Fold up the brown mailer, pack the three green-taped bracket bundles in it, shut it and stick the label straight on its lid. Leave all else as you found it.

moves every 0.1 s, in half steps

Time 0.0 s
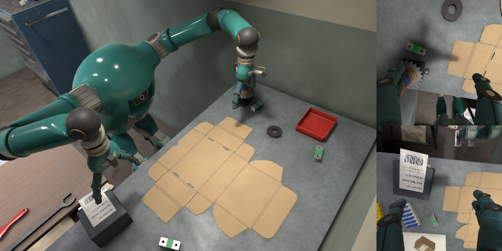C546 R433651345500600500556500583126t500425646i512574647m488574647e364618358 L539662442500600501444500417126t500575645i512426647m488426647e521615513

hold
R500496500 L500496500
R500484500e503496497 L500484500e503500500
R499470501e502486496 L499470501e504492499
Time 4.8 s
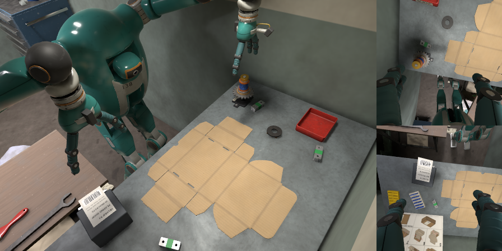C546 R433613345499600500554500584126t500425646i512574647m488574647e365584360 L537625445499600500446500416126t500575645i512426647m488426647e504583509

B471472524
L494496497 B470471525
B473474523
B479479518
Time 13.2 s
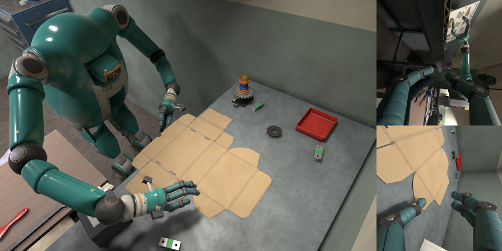C546 R483673339582547534545412512049t500466645i512532646m488532647e371633355 L451692435483507402499400493022t500520645i512481647m488481647e438682562

hold
hold
L507500486500492500500
L516500472500482500500
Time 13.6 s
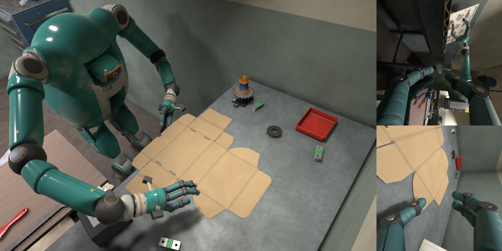C546 R483673339582546534545412512050t500466645i512533646m488533647e371633355 L453692433487507401500400493022t500520645i512481647m488481647e438682562

L521500462500478500500
L525500461500476500500
L523500471500482500500
L517500483500488500500
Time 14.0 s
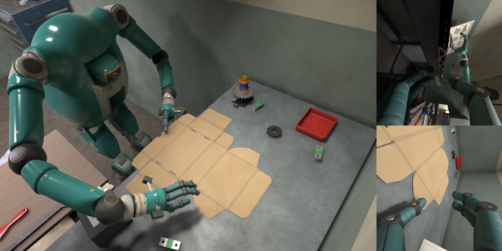C546 R483673339582546534545412512050t500466645i512533646m488533647e371633355 L458692426501507400501400493022t500520645i512481647m488481647e442681557

hold
L502502499t500496500i500504500m500504500
Lt500495500i500505500m500505500
L500500500t500495500i500505500m500505500
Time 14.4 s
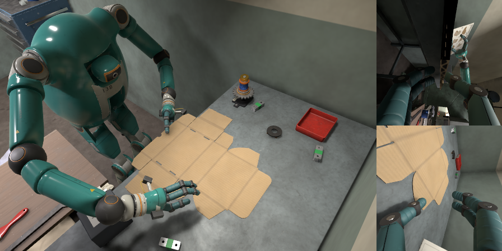C546 R483673339582546534545412512050t500466645i512533646m488533647e371633355 L458692426503507400501400493015t500516645i512484647m488484647e444680556

Lt500495500i500505500m500505500
Lt500495500i500505500m500505500
Lt500495500i500505500m500505500
Lt500501500i500505500m500505500
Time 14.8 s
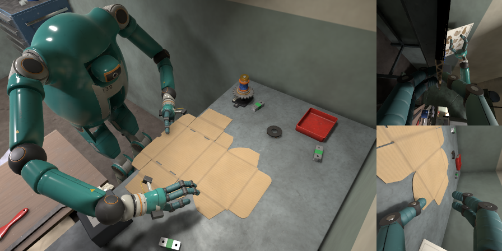C546 R483673339582546534545412512050t500466645i512533646m488533647e371633355 L458692426503507400501400493005t500512646i512490647m488490647e444680557

Li500505500m500505500
L499498498i500505500m500505500
R501504502 L496488495t500491497i500504498m500504498
R501508502502500499500 L500478497503500503500t500481492i500510494m500510494e594430498
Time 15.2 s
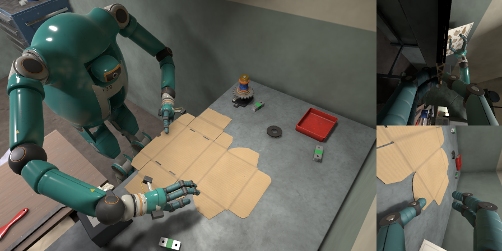C546 R483673339582546534545411512050t500466645i512533646m488533647e371633355 L458690425503507400501400493000t500511645i512494646m488494646e449677557

R503512503 L510462502506500508500t500474486i500517490m500517490e621394493
R503514503502500496500 L517450504510502510500t500475485i500520489m500520489e612382488
R503514503 L517436504512502511500t500476486
R503514503502498496500 L518428503513502513500
